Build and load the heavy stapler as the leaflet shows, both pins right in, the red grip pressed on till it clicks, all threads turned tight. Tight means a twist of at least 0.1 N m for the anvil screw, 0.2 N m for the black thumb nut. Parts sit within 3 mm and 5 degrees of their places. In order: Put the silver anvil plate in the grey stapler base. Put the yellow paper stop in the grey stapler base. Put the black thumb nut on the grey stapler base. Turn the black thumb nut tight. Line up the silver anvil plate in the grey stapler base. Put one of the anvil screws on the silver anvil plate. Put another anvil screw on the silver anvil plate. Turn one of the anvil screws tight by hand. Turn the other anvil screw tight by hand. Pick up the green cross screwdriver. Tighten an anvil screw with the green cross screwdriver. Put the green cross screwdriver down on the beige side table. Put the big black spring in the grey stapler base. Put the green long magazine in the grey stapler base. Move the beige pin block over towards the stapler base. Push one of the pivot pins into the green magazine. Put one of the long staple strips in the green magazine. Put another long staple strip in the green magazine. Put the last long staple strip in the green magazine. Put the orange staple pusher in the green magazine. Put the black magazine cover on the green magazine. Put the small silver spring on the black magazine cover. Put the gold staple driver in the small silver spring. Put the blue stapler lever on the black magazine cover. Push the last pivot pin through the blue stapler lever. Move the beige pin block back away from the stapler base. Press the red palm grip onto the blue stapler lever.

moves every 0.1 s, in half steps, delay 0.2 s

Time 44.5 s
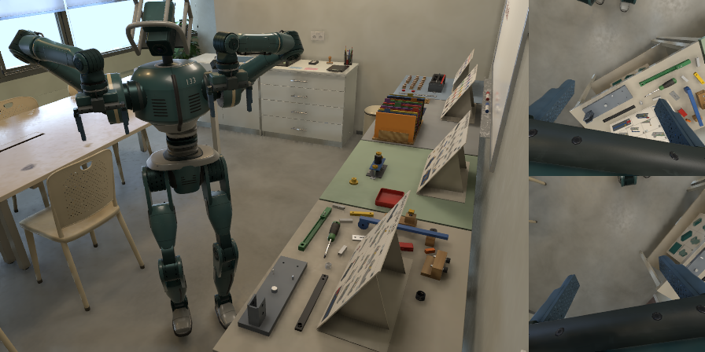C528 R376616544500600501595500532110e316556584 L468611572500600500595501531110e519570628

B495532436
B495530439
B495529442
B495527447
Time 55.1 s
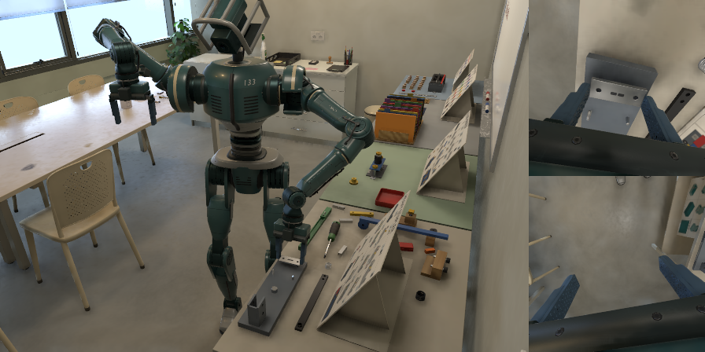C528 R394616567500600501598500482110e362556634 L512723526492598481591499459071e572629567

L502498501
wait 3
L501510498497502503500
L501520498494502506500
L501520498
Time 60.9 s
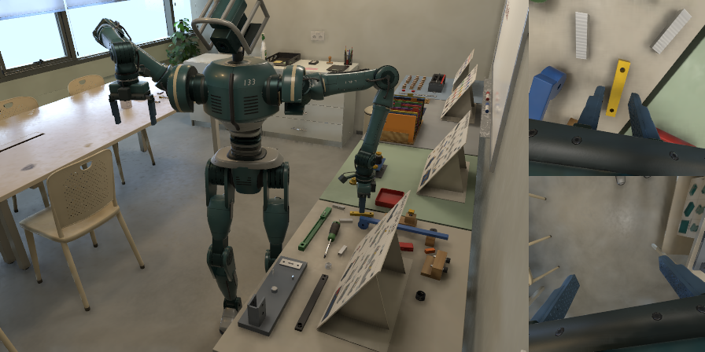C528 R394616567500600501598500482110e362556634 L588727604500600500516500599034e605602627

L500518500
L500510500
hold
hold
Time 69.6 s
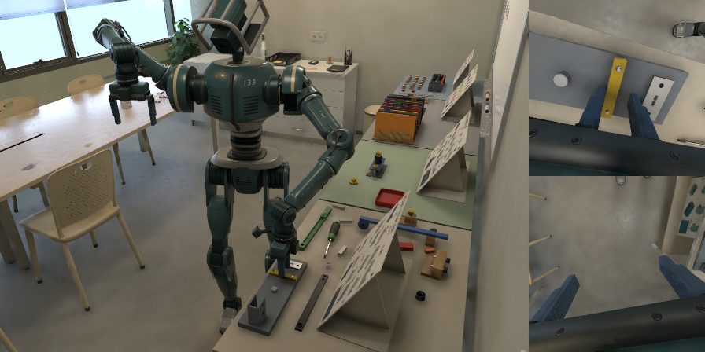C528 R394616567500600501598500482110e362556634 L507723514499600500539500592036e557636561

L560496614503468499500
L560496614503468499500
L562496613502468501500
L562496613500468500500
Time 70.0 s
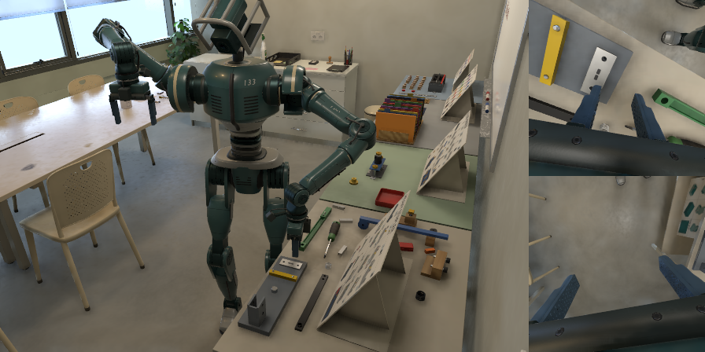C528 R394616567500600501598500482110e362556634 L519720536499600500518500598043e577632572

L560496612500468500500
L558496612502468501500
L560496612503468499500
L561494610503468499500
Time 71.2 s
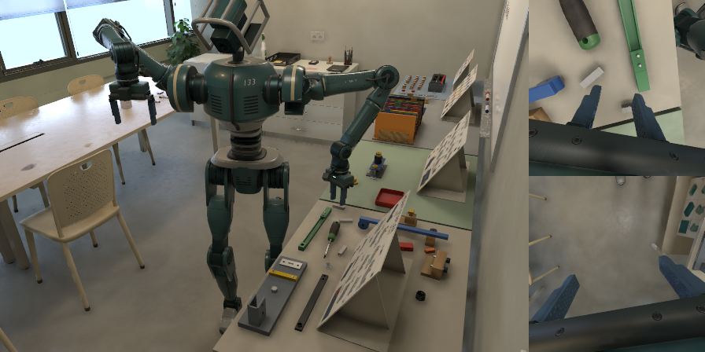C528 R394616567500600501598500482110e362556634 L566714602499600500443499582043e605600629

L611472444e493476502
L605472435e499498502
L600472432500500500500e504514495
L599474429e507524492
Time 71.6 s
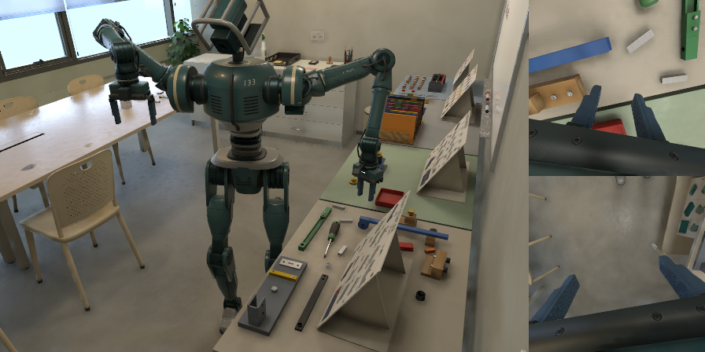C528 R394616567500600501598500482110e362556635 L592708596500600500441500581043e602589634

L601476430
L605480431500500500500
L605488435500496500500
L601502442501476498500
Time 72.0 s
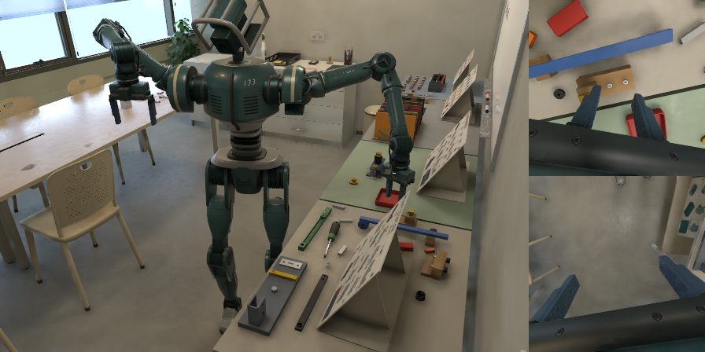C528 R394616567500600501598500482110e362556635 L615702581500600500441500580043e603593632

L595518455501454498500
L574540478501436498500
L555558499501426496500
L540570513499422496500
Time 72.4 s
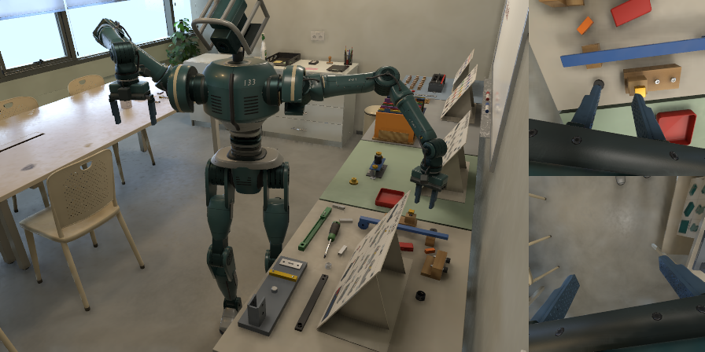C528 R394616567500600501598500482110e362556635 L637702568499600500427499568043e605604621

L530572518499426496500
L520566515501450498500
L510552509501476498500
L503530503
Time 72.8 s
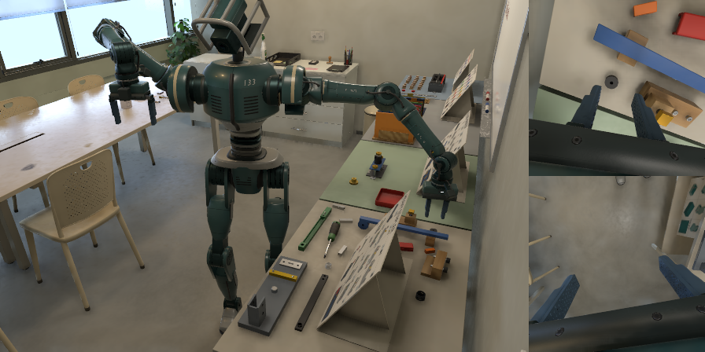C528 R394616567500600501598500482110e362556635 L646717570499600500402499518043e603615611

hold
hold
hold
L503516503
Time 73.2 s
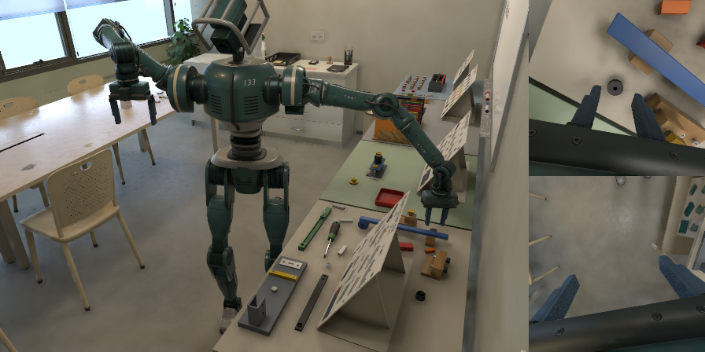C528 R394616567500600501598500482110e362556635 L647724571500600500400500508043e602621607

L504530506
L503532505500500500500
L502526501
L500524500
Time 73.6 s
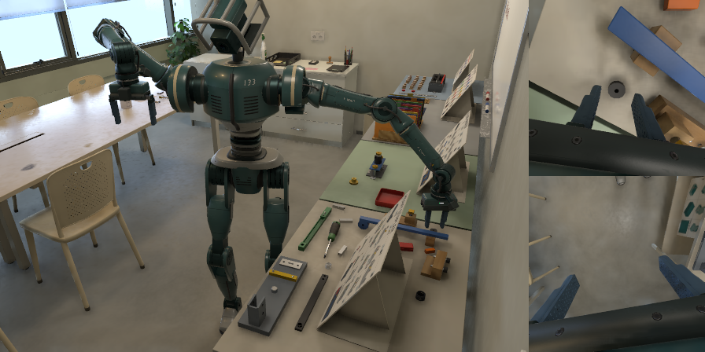C528 R394616567500600501598500482110e362556634 L648728572500600500400500508043e601624606

L498522499
L500514500
hold
hold
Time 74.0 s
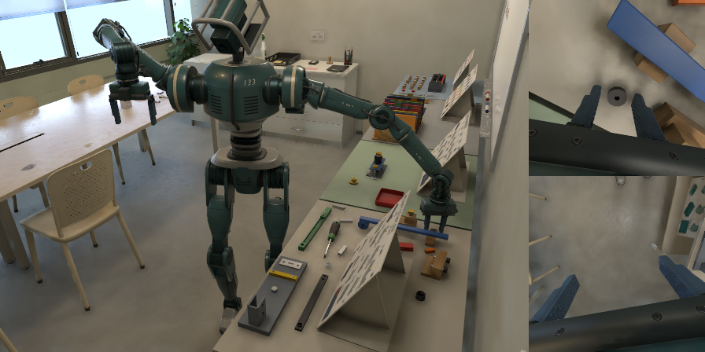C528 R394616567500600501598500482110e362556634 L648733572500600500400500508043e599630604

L500500500498500499473
hold
hold
hold
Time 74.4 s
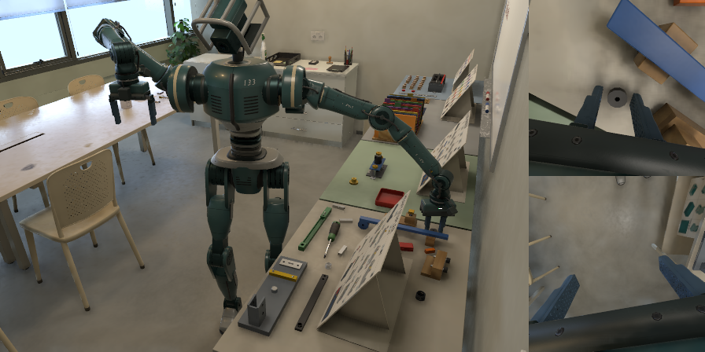C528 R394616567500600501598500482110e362556634 L648733572500600500400500508039e599631604

hold
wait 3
L490474497
L478448495502504501500
L458432493501508503500
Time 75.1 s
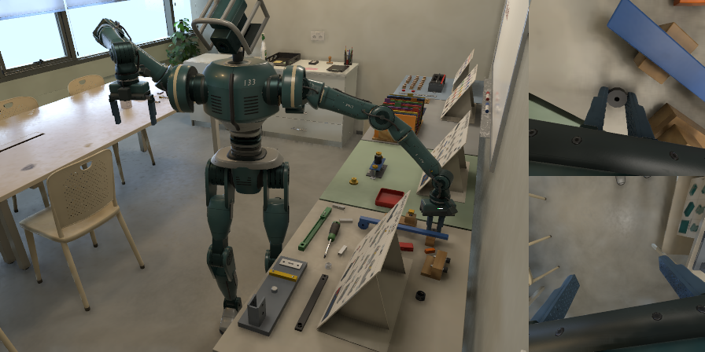C528 R394616567500600501598500482110e362556634 L648733572500600499400500508025e599631604

L437428488499512502500
L423422485499514502500
L411420488501516503500
L402430497502518501500e504448558
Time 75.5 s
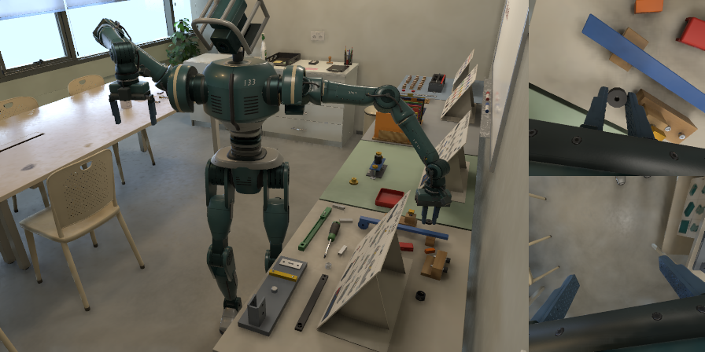C528 R394616567500600501598500482110e362556634 L639720570500600499401501513025e604613613

L393444507502518501500e500458557
L385460517499518502500e497462541
L382474527501518503500e495464528
L379486528501518503500e496478518
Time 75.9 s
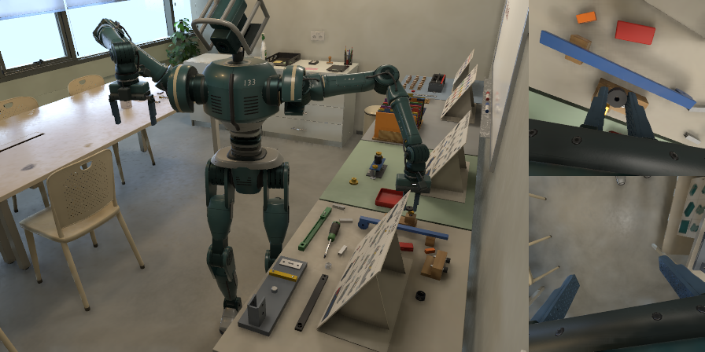C528 R394616567500600501598500482110e362556634 L622705568501600499403501525025e605601626

L379494524502516501500
L380500507502518501500
L378506488501520503500
L382510470502530501500
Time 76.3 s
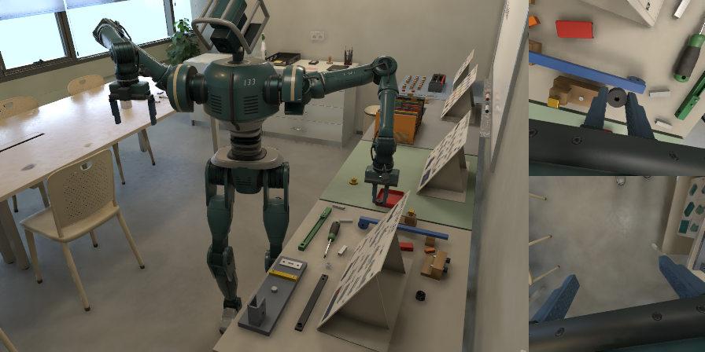C528 R394616567500600501598500482110e362556634 L592700574500600499408501539025e604595630

L388512457500542500500
L392514444499546502500
L397516435499546502500
L401518428500544500500
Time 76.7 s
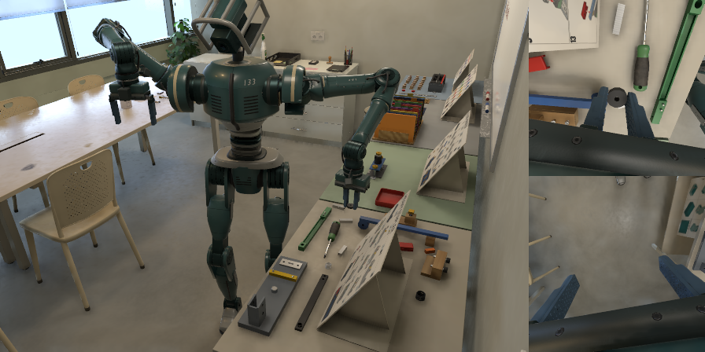C528 R394616567500600501598500482110e362556634 L569701569500600500417500556025e605605618

L405518423500542500500
L406518421498540499500e444568406
L405518423498540499500
L405516423499540502500
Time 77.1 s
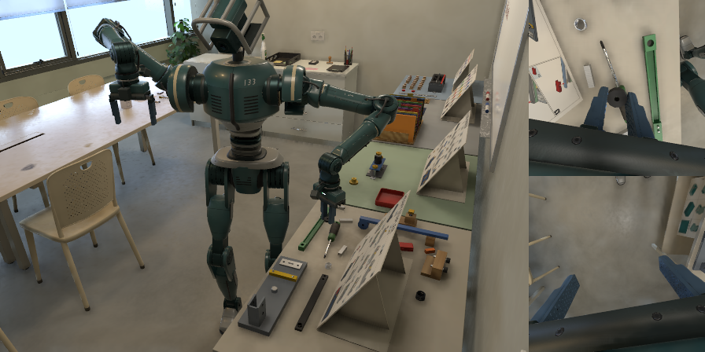C528 R394616567500600501598500482110e362556634 L546705554499600500441499580025e598624598

L405518423499540502500
L406518421498540499500
L408518422498538499500
L409518424497538501500
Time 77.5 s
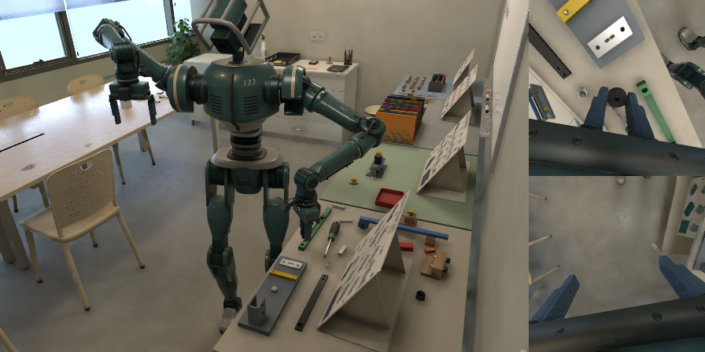C528 R394616567500600501598500482110e362556635 L523709535499600500471499596025e582636579

L410520427497538501500
L434526445498528499500
L467536472500514500500
L490530491
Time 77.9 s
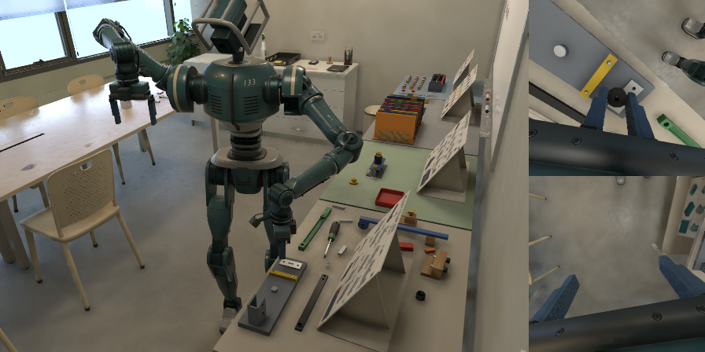C528 R394616567500600501598500482110e362556635 L503714518499600500501500600025e560641565

L499514497
L501504498497500501500
hold
hold
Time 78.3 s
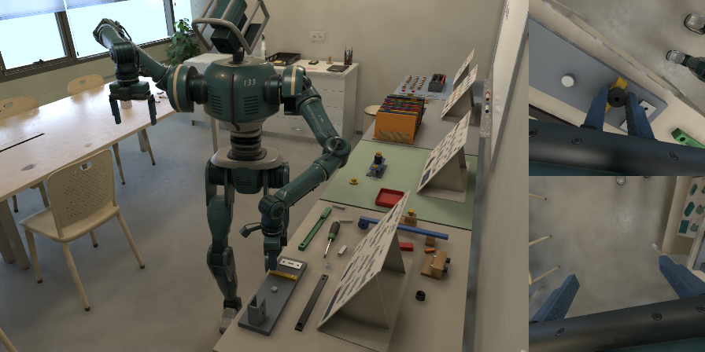C528 R394616567500600501598500482110e362556634 L498719514499600500507500600025e553644563

L502502501
L502508501500502500500
L500512500
L500512500
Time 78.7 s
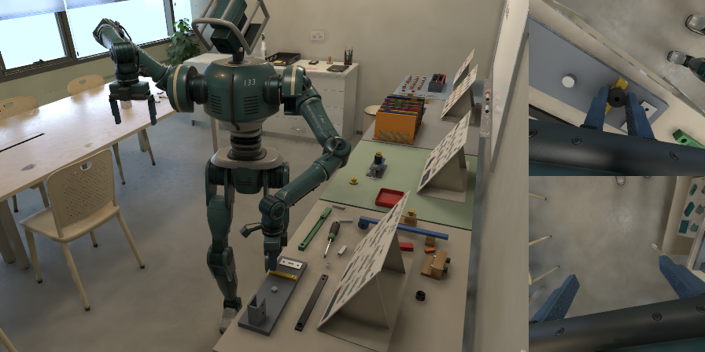C528 R394616567500600501598500482110e362556634 L498719514499600499507501600025e553644563

L500510500499500502500
L500510500
L500510500
L500510500
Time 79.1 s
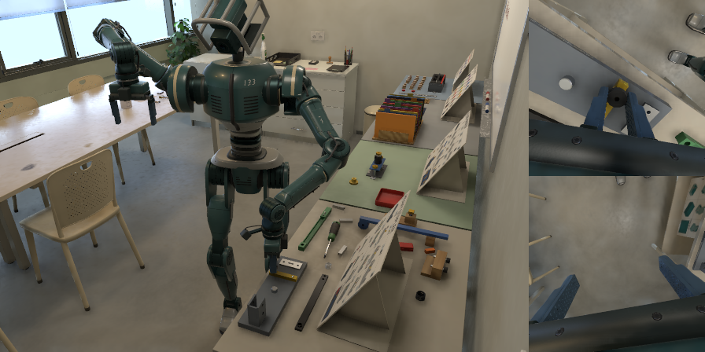C528 R394616567500600501598500482110e362556634 L498722514499600499508501600025e552645563

L500508500
L500500500
hold
hold
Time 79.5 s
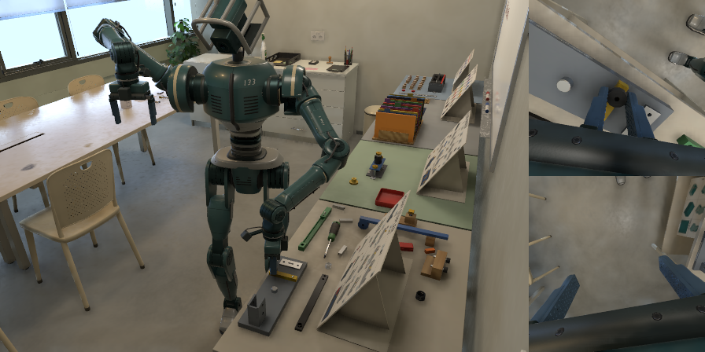C528 R394616567500600501598500482110e362556634 L498723514498600499508501600025e552646564

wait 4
L500502500
L499506502
L499510502
L500500500
hold
